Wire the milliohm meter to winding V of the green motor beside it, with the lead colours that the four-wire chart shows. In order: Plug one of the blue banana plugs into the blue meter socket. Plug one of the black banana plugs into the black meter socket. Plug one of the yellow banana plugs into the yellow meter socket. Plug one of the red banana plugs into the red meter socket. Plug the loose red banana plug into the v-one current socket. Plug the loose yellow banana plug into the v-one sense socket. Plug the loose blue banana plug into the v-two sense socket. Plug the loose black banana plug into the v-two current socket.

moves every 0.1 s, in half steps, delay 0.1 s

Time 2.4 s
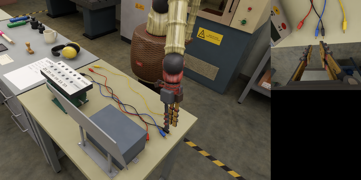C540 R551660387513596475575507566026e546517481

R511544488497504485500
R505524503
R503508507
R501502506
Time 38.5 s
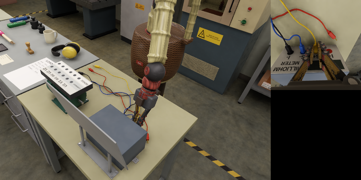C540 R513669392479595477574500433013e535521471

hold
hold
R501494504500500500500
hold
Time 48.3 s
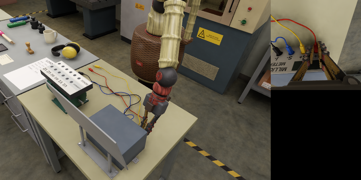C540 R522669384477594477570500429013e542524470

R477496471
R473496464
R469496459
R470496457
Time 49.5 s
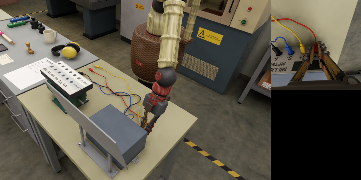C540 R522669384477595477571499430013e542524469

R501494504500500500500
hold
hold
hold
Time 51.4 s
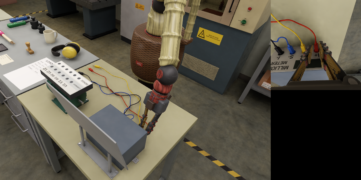C540 R522667385477594476570500429022e543522471

R476452569503520496500
R454472589505528497500
R436492604505534497500
R431496609505536497500
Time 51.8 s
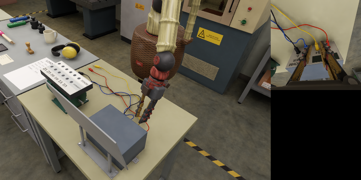C540 R516659400475595481558499419030e541512479

R431494611505538497500
R432496613504538499500
R432498613502538500500
R431502613502538500500
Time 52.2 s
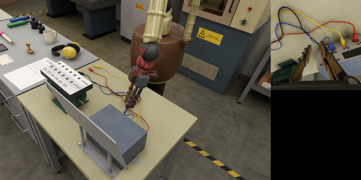C540 R502658422473596490535500406030e534506486

R429502612504538501500
R429504610504538499500
R429504610504538501500
R431504611502538500500
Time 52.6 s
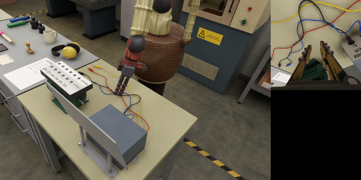C540 R488660445473596499509501400030e525502494

R431502611502538502500
R431500611502538502500
R431502611504538503500
R429502608501538504500
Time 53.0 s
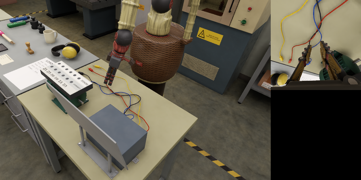C540 R473661468473596507481502402030e515500502

R431506611501536504500
R431506611501536504500
R431506611501536504500
R431506609499536506500
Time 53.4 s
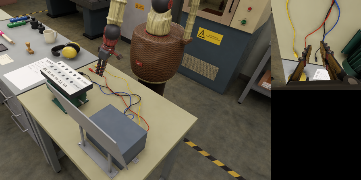C540 R459662490474596514456501410030e505500511

R434510605499536506500
R438514596501534506500
R450522576501526506500
R467534551501518504500
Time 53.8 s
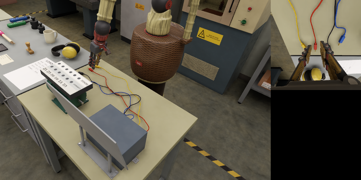C540 R446665511476595519436499424030e495502521

R484532527
R494522509502504502500
R498508500
hold
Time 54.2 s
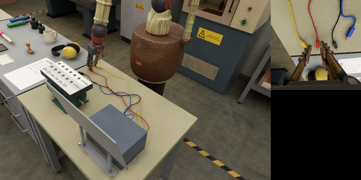C540 R442672516476595521431499428030e489507523

hold
hold
hold
hold
R502498502
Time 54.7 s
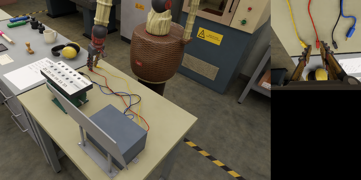C540 R443672516476595521431498428030e489508522

R504498501
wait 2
R502498502
hold
R500500502
R498508500
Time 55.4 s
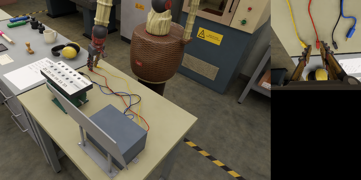C540 R443672516476595521431498428030e489508522

R496516499
R496522499500502500500
R498522500
R502516500
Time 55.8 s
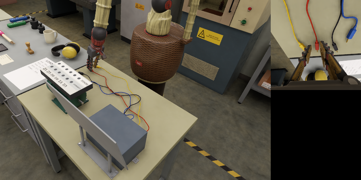C540 R442675515476595522430499428030e487511521

R502510500500500500470
R502504502
hold
R502504502
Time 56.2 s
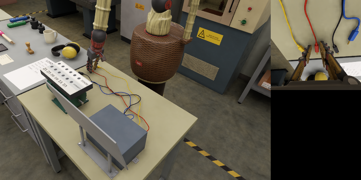C540 R442678515476595522430499429030e486513520

hold
hold
hold
hold
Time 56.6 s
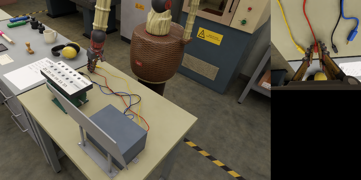C540 R441678514476595521430498429014e486513520

hold
hold
R505500505
R504484503500500500500
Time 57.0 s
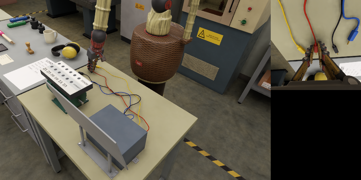C540 R441678515476595521430498428013e486513520

R502466498496498501500
R498442481483498505500
R499430465469498504500
R498426449456498504500
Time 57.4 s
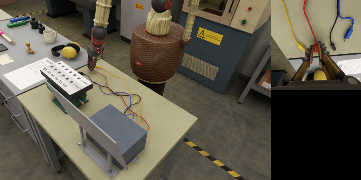C540 R441672513474595517431494428013e489508523

R496428438449498502500
R493430433443500501500
R493430431441502498500
R494432429442504494500
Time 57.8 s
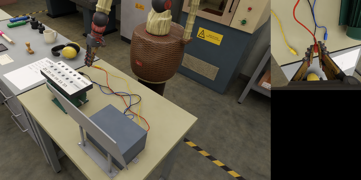C540 R440657501472595484432468434013e498497535

R492432427443504491500
R490430427444506483500
R488428428447506477500
R490428429453506468500
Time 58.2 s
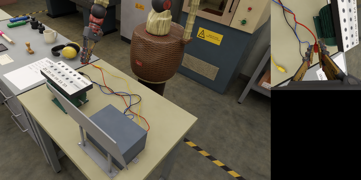C540 R439643486476583449427450453013e497492541

R490430429456504463500
R486430428460500457500
R484434425462498456500
R480444425468494455500
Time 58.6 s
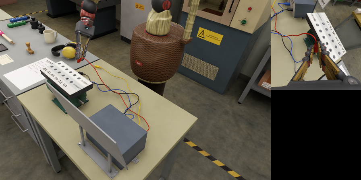C540 R436629471493568427415458469013e490492542

R479456422471488453500
R475466422472486456500
R475474422474486458500
R478484428477486463500
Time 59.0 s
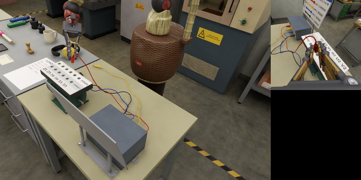C540 R431620456518550415407481469013e478501537

R484498438482488468500
R490518457488492479500
R498532477492498488500
R502528492
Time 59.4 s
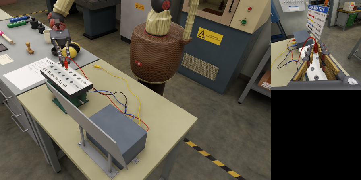C540 R427620443535534413408498462013e466516530

R502516498
R504506501
hold
hold
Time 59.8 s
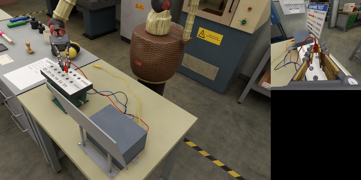C540 R427624442536531412407499462013e463521529

hold
R502496500
hold
hold
R504494501
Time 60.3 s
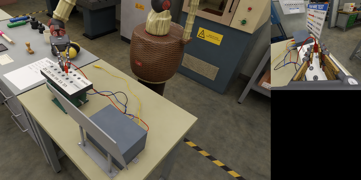C540 R427625442535532412407499462013e463521529

hold
hold
hold
R502500498500498500500
R500504498
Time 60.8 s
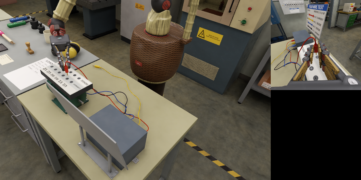C540 R427624442536532412407499462013e463521529

R500506498
R502508498
R504508499
R504508501
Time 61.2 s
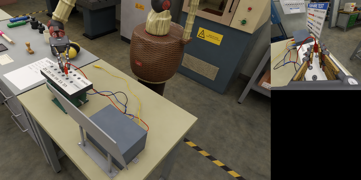C540 R426627441536532412408499461013e462522528

R502508500
R502508500
R504508501
R504508501
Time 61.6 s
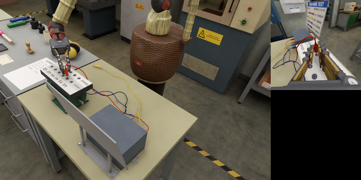C540 R426629441536532412408499461013e461524528

R504510501502500500500
R506514499
R506520499
R506524499506500501500
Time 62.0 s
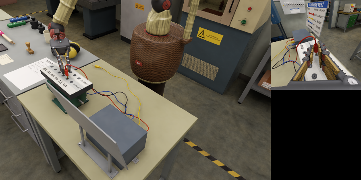C540 R426629442536530412408498461013e461525528

R506528499
R507534497510500502500
R509538498
R500500498500500500500
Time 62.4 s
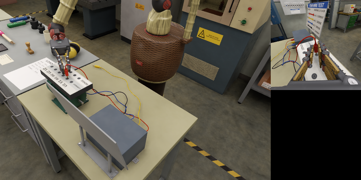C540 R426629442537530412408499461013e460527527

hold
hold
hold
hold
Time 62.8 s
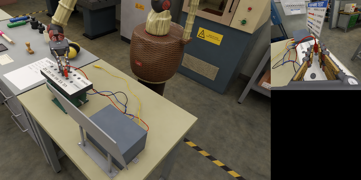C540 R425630441537530412408500461013e460527528

hold
R504490501
R502490500
R502490500
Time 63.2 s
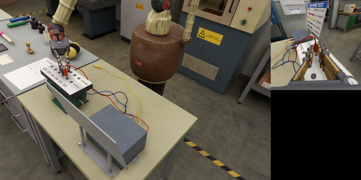C540 R426629441537530412408499461013e460526528

hold
hold
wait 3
R506498499
hold
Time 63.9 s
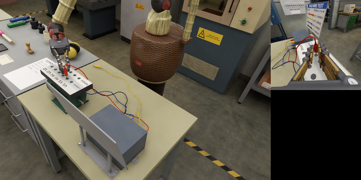C540 R425628441537530412408499461013e460525528

hold
hold
R502490500
R502482500
R504484501
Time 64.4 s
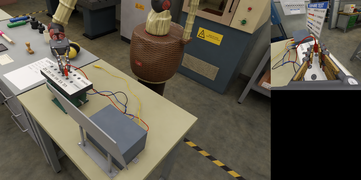C540 R426628441537529412408499461013e461525528

hold
R504496501
hold
hold
hold
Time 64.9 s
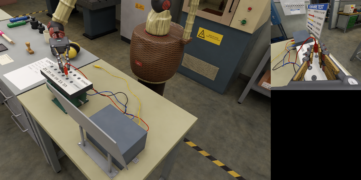C540 R426627441537530412408499461013e461524528

R502498500
R502504498502502500500
R502508498
R504508499
R502508500502500500500
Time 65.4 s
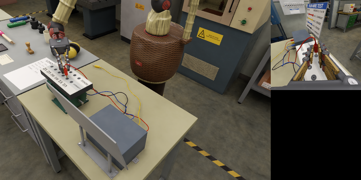C540 R426628441536530412408499462013e461524528

R502508500
R504508501
R504510501
R504510501502500500500
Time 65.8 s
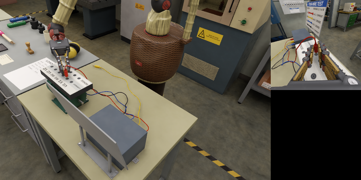C540 R426630441536531412408499462013e460526528

R504512501
R506516499
R506516499504500501500
R506516499
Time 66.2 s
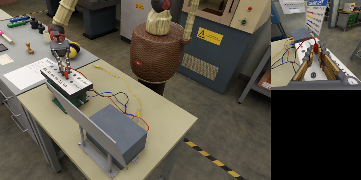C540 R426632441536531412408499462013e460527527

R506518499506500501500
R506522499
R508526500508500502500
R508530500
